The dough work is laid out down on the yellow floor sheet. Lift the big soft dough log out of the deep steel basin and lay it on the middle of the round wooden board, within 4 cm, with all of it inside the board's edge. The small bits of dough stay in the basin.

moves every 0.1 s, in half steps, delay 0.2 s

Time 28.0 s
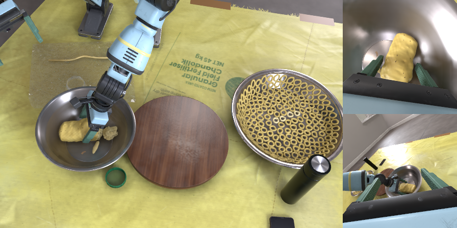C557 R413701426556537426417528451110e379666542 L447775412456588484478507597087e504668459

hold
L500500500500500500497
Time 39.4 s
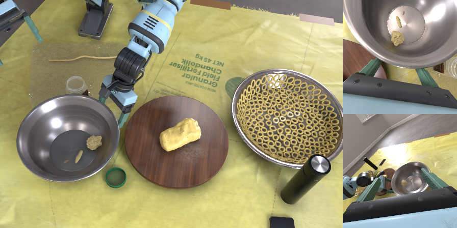C557 R413701426556537426417528451110e379666542 L467763417470592475437500577091e521678488

hold
L500500500
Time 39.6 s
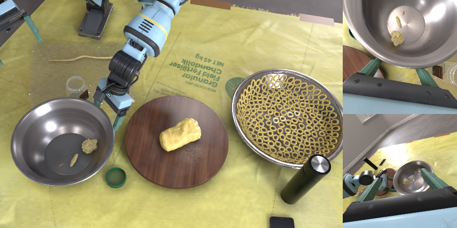C557 R413701426556537426417528451110e379666542 L464763414470592475437500577091e519677484

hold
L502498502
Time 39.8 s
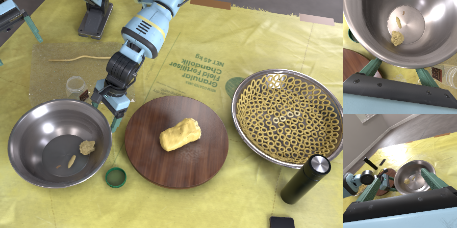C557 R413701426556537426417528451110e379666542 L463763414470592475437500578091e519677483

L513490511
L526476522
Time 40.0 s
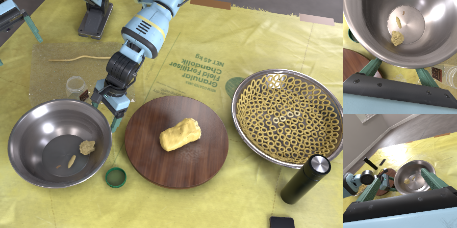C557 R413701426556537426417528451110e379666542 L463763414470592475437500577091e519677483

L532460528e528502554
L534444526
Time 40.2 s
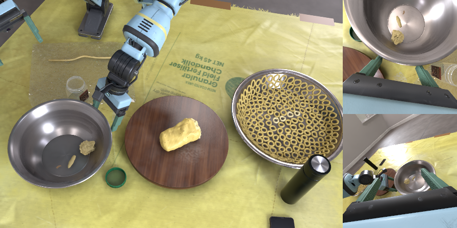C557 R413701426556537426417528451110e379666542 L465762415470592475437500577091e520677485

L530434522
L523430520
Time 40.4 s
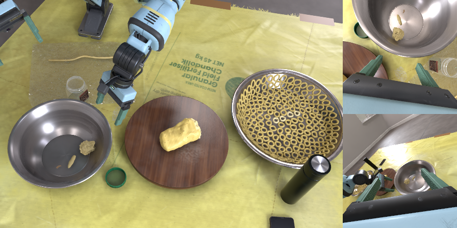C557 R413701426556537426417528451110e379666542 L468756418470592475437500577091e523678490

L517442515
L511458509
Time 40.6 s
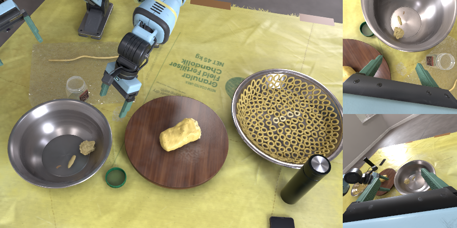C557 R413701426556537426417528451110e379666542 L471749421470592475437500577091e526678496

L506478506
hold
